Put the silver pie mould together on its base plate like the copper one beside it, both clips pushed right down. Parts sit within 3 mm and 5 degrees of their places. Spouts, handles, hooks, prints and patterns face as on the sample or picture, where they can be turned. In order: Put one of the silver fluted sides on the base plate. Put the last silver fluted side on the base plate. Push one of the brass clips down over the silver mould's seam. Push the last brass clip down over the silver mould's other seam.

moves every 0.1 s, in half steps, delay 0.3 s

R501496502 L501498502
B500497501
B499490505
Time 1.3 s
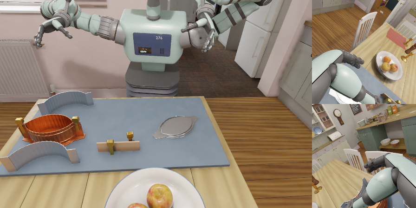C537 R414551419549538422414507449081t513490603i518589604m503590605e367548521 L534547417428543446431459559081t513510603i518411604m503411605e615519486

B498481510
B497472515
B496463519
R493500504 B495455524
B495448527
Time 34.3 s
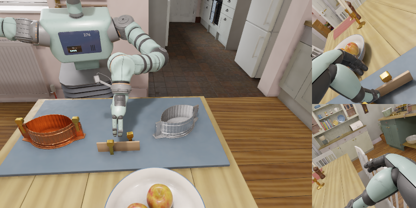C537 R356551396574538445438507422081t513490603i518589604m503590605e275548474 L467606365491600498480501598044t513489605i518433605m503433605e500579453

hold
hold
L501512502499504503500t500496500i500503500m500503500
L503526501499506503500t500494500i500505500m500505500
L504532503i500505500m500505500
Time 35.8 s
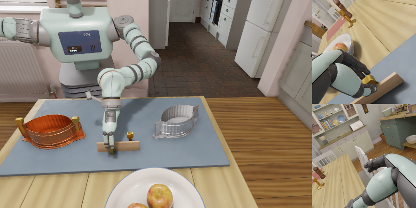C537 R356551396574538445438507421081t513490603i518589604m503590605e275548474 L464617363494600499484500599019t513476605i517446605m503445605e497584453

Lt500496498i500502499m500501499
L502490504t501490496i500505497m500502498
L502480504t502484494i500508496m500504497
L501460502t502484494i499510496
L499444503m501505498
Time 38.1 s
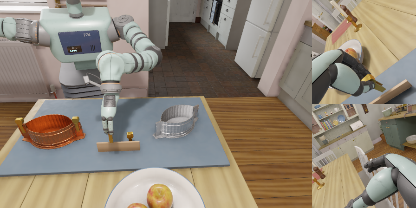C537 R356551396574538445439507421081t513490603i518589604m503590605e275548474 L466602364494600499483500598009t513471604i517450605m504450605e498577452

L594468554499474498500
L597482555499472498500
L594492554500472500500
L587508549500474500500
L572524541499478498500
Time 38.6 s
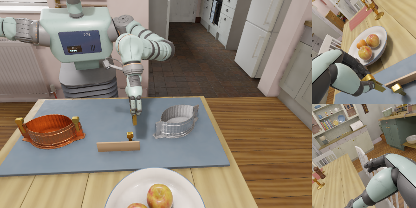C537 R357551396574538445439507421081t513490603i518589604m503590605e275548474 L487592376496600496463502593009t513471604i517450605m504450605e512573461

L544526527501488497500
L517518511502496499500
L504508503
hold
hold
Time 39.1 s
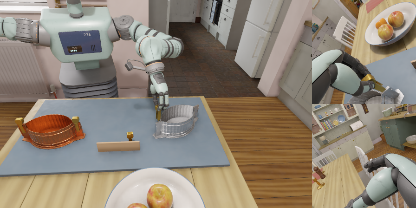C537 R357551396574538445439507421081t513490603i518589604m503590605e275548474 L505597386497600495447503584009t513471604i517450605m504450605e524575474

hold
L499500503500498500500
L499504503
L499506503
L499508503
L499512503
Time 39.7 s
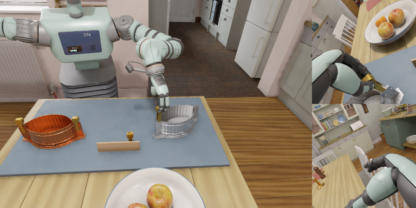C537 R357551396574538445438507421081t513490603i518589604m503590605e275548474 L505598386497600495446503584009t513471604i517450605m504450605e524575474

L499512503
L499506503
hold
hold
hold
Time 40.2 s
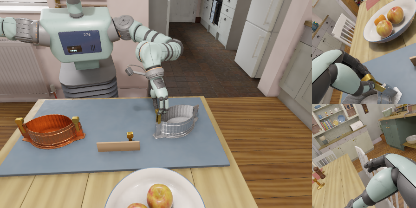C537 R356551396574538445438507421081t513490603i518589604m503590605e275548474 L505601386498600495446503584009t513471604i517450605m504450605e524576474

L501516502500502500500t502480492i500514494m500508497
L502524504498502501500t502477490i500516493m500509496
L502530504
L504534503t503476489m500508497
hold
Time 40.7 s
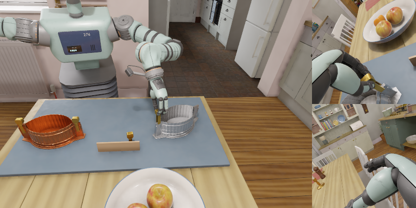C537 R356551396574538445439507421081t513490603i518589604m503590605e275548473 L505601386498600494447504584008t513471604i518451605m504450605e524577474

hold
hold
hold
L512524501503498505500t503471486i497517492m500509496
L515526499504498512500t504467482i497520490m501511495
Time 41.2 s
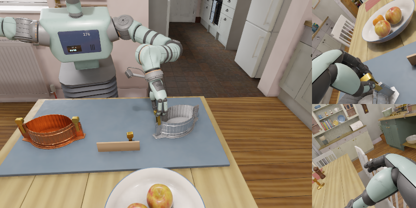C537 R356551396574538445439507421081t513490603i518589604m503590605e275548473 L504603386497600493447505584008t514471604i519452604m503451604e524579475

L515528499504498512500t504466481i496520490
L512530501504496507500t504465481
L508532502
L505532502
L504528503
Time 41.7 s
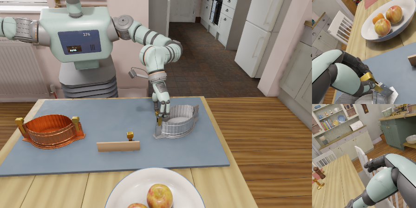C537 R356551397574538445439507421081t513490603i518589604m503590605e275548473 L506605386491599494445500584007t514471604i519452604m505451604e524579476

hold
hold
hold
L505528504500500500500
L503534505498500501500
L503538505
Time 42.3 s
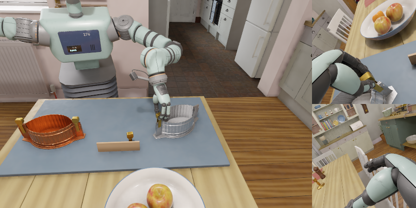C537 R356551397574538445439507421081t513490603i518589604m503590605e275548473 L506606386490599494445499583007t514470604i518451604m505451604e524580476

L503540505
L502540504
L504538503
L504532503
hold
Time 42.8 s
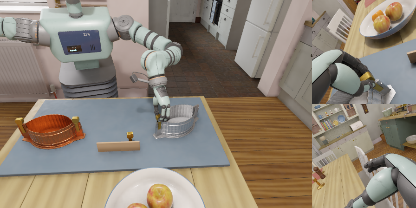C537 R356551397574538445439507421081t513490603i518589604m503590605e275548473 L506610386490599492445501583007t515470604i518451604m505451604e524582477

L502514504
L500506504
L499506503
L500506504500498500500
L500506504
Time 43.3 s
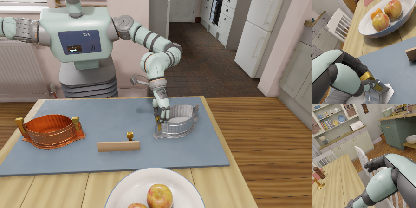C537 R356551397574538445438507421081t513490603i518589604m503590605e275548473 L506611386490599493445501583007t515470604i518451605m505451604e524583478

Li498522489
Lt502474487i499517492m499509496
L501504502t500491497i499506498m500503499
L501500502t500501500i498499500m500499500
L499500503i495498500m501499500
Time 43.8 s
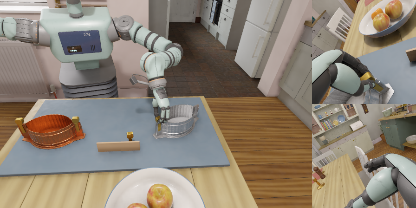C537 R356551396574538445438507421081t513490603i518589604m503590605e275548473 L506611386490599492444501583007t515470604i518451605m505451604e525583478

Lt500501500i499498500m500498500
Lt500501500i500498500m500498500
Lt500505500i500495500m500495500
Lt499506500i499494500m499495500
Lt499504500i499496500m499497500
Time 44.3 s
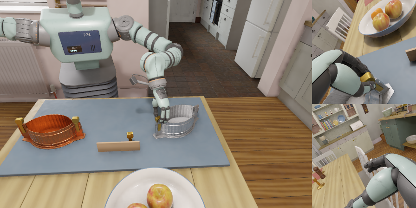C537 R357551396574538445438507421081t513490603i518589604m503590605e275548474 L506611386490599493444500583012t514473604i518449605m505448605e525582478

Lt499502500
Lt499500500
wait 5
L498494501t500506500i500494500m499493500
L500486500t500511500i500489500m499489500
L501468502
L496452500500502500500
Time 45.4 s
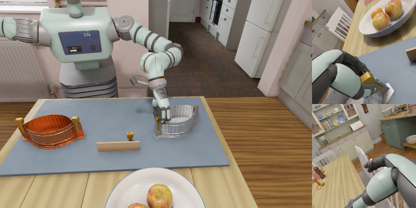C537 R357551396574538445438507421081t513490603i518589604m503590605e275548474 L506611386490599493444500583022t513478604i518443605m504444605e525583478

L468452487501514497500i500498500
L439462471503526496500
L420486461503532494500
L412508458502534495500
L421522463502532495500
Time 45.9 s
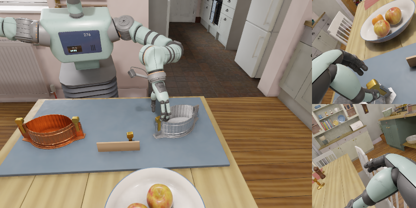C537 R357551396574538445438507421081t513490603i518589604m503590605e275548474 L503603385490599494448501585043t513488604i518433605m503433605e523579475

L437528470502526495500
L462522484501516497500
L484514495
L496506500498502501500
hold
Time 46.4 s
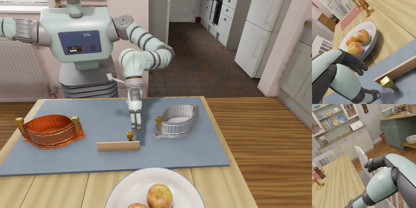C537 R356551396574538445438507422081t513490603i518589604m503590605e275548474 L482606374495600499474500597044t513489604i518433605m503433605e512580462

L502498504
hold
hold
hold
L504512503500502500500t500494500i500505500m500505500
L504526503500506500500
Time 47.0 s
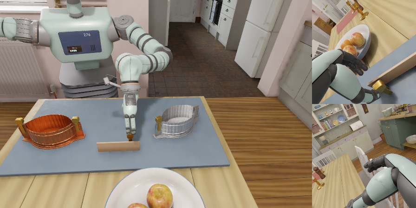C537 R356551396574538445438507421081t513490603i518589604m503590605e275548474 L480608373495600499478500597044t513489604i518433605m503433605e510582461

L501532502
L501532502t500496500i500504500m500505500
L500524504t500496500i500504500m500504500
L500514504i500504500m500504500
L501504502t500496500i500504500m500504500
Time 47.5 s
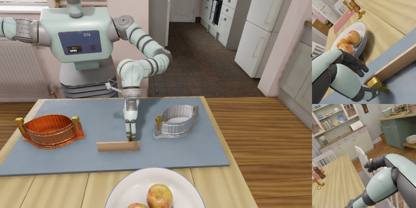C537 R356551396574538445438507421081t513490603i518589604m503590605e275548474 L480615373495600499480500598033t513483604i518438605m503438605e510585462

Lt500496500i500504500m500504500
Li500504500m500504500
Lt499496500i500504500m500504500
Lt499496500i500504500m500504500
Lt500496500i500504500m500504500
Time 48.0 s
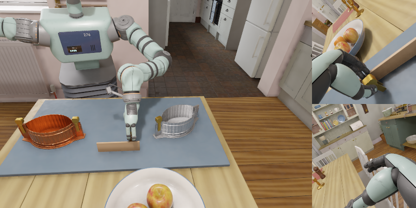C537 R356551396574538445438507421081t513490603i518589604m503590605e275548474 L480618373495600499480500598022t513478604i518444605m503444605e510587463

Lt500496500i500504500m500505500
Lt500496500i500504500m500505500
L501490502t500496500i500504500m500505500
L501478502t500498500i500501500m501500500
L500460504t501492497i500504498m501501498
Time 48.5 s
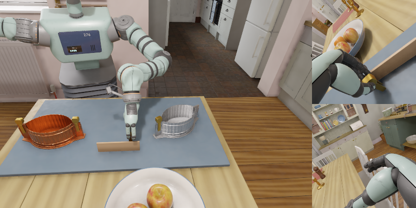C537 R356551396574538445438507421081t513490603i518589604m503590605e275548474 L480618373495600499480500598012t513474605i518449605m503450605e510587463

L500444504t501486495i500507497m501503498
L501444502t501485494i499509496m500505497
L501456502t501486495i499509497m500506498
L501474502
hold
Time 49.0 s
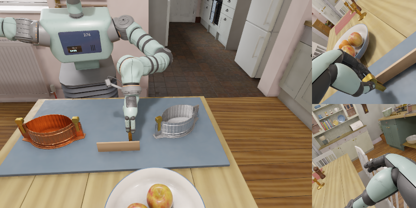C537 R356551396574538445438507421081t513490603i518589604m503590605e275548474 L480608373495600499480500598009t513471604i518450605m504450605e511583462

hold
hold
L504480507
L513462511500498500500
L536448524500494500500
L558440537498492501500
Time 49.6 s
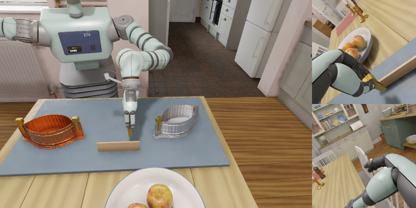C537 R356551396574538445438507421081t513490603i518589604m503590605e275548474 L480604373495600499480500598009t513471604i517450605m504451605e511580461

L577444547498490501500
L588456555500488500500
L592466558500486500500
L593474559500486500500
L593482559499486498500
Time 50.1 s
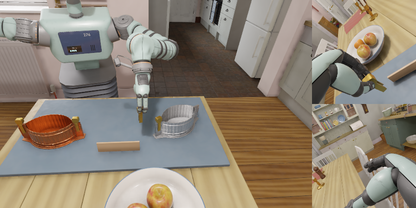C537 R356551396574538445439507421081t513490603i518589604m503590605e275548474 L492592380495600498475501597009t513471604i517450605m504451605e519574467

L593488559499486498500
L593494559500486500500
L593500559500488500500
L593512559499486498500
L588522555499486498500
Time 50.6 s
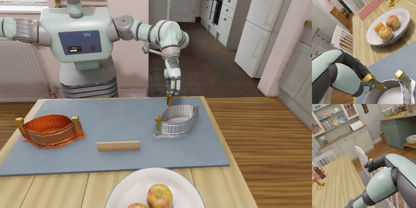C537 R357551396574538445439507421081t513490603i518589604m503590605e275548474 L518586396496600496462502592009t513471604i517450605m504451605e531569486

L573536547500490500500
L556546536500492500500
L531538520
L508522507
L499508503
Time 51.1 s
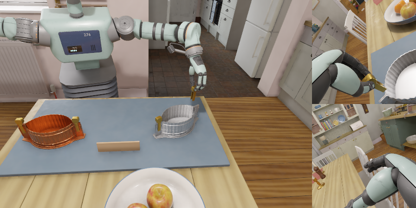C537 R357551396574538445439507421081t513490603i518589604m503590605e275548474 L542592411496600495452503587009t513471604i517450605m504451605e537567506

hold
hold
hold
hold
hold
